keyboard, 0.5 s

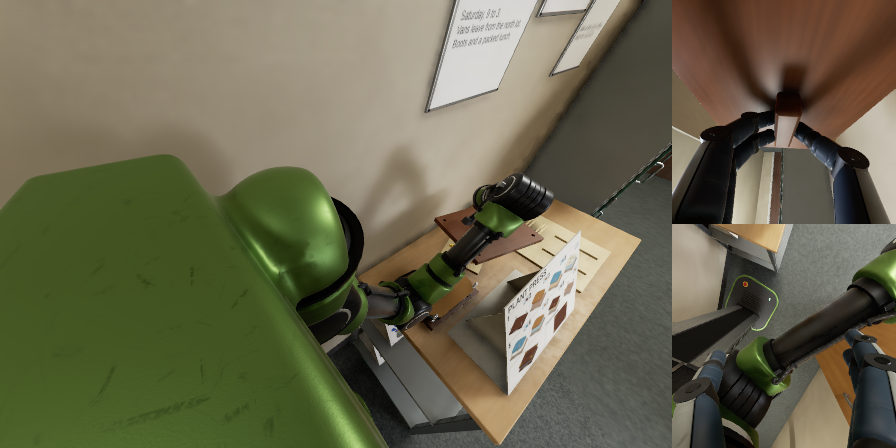R 283 201 -223, 1 100 0, 87 -1 -49, 126, tips 0 -75 146, 12 74 147, -12 74 147. L 453 472 461, 50 84 20, -35 -2 94, 16, tips 0 17 145, 12 -16 146, -12 -15 146. Base. Head 66 46. Camera 1555, 0 72 70, 100 0 0

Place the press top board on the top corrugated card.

L> a63 f93 s40 q8 x15
